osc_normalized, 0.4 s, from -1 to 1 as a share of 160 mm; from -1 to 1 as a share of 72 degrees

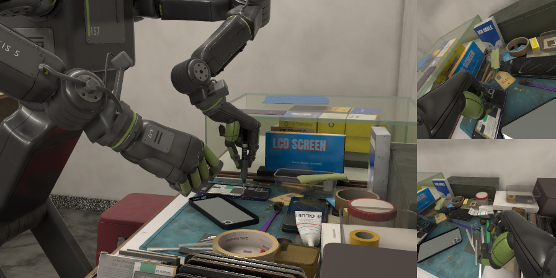R 370 -243 135, 0 65 -76, 100 0 0, 16, tips 17 25 107, 17 69 108, 6 44 74, -10 40 66, -21 39 59. L 386 62 86, 8 -3 -100, -74 -67 -3, 2, tips 17 -34 124, 16 -56 126, 6 -45 62, -10 -44 55, -20 -38 54. Base. Camera 609 -901 349, -29 93 -21, 95 30 -1

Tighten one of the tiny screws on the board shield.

[0.000, 0.000, 0.000, 0.000, 0.000, 0.000, 0.66, 0.000, 0.000, 0.000, 0.000, 0.000, 0.000, 0.000, 0.000, 0.000, 0.000, 0.000, 0.000, 0.000, 0.000, 0.000, 0.004, -0.006, 0.037, 0.001, 0.001, 0.094, 1.00, 0.000, 0.000, 0.000, 0.000, 0.000, 0.000, 0.000, 0.000, 0.000, 0.000, 0.000, 0.000, 0.000, 0.000, 0.000, 0.000, 0.000, 0.000]
